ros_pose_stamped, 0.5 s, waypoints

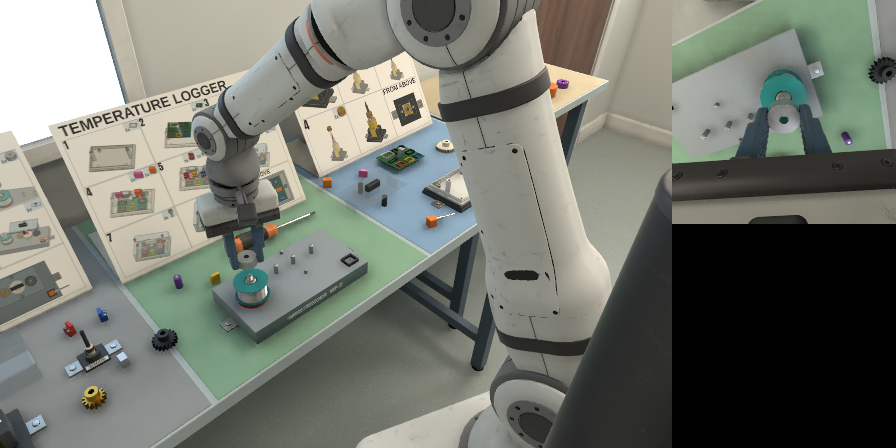R 463 251 119, 1 0 -100, -7 100 0, 30. Camera -158 328 644, 75 -28 -60, -36 -93 -1
pose: {position: {x: 0.4629, y: 0.2515, z: 0.1193}, orientation: {x: -0.036, y: 0.999, z: -0.001, w: 0.004}}
gripper: {position: 0.0299}

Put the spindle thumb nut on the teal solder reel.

pose: {position: {x: 0.4626, y: 0.2507, z: 0.0927}, orientation: {x: -0.036, y: 0.999, z: -0.001, w: 0.004}}
gripper: {position: 0.0003}
